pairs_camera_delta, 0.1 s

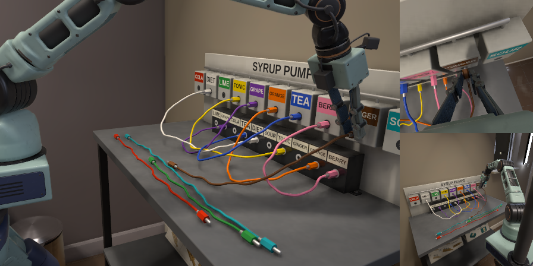R 336 -11 761, 39 80 45, 47 25 -85, 21. Base. Camera 1221, 2 -96 -27

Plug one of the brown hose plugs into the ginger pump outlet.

position x=+0 y=+3 z=+1 rotation rx=+0.1 ry=-0.1 rz=-0.4 | base forward=+0 left=+0 turn_left=+0.0
